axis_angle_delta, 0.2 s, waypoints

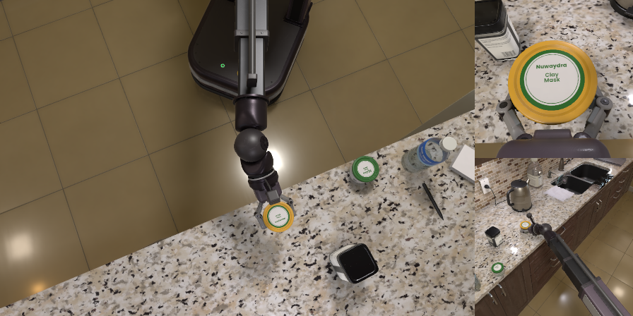R 848 393 1054, 62 62 -48, 70 -71 0, 61. Camera 945 330 2020, -20 -8 -98, -38 92 0

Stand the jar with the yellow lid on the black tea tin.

position: 0.5 5.3 0.6; rotation: 0.47 -0.55 0.69 2.2; gripper: 5.2
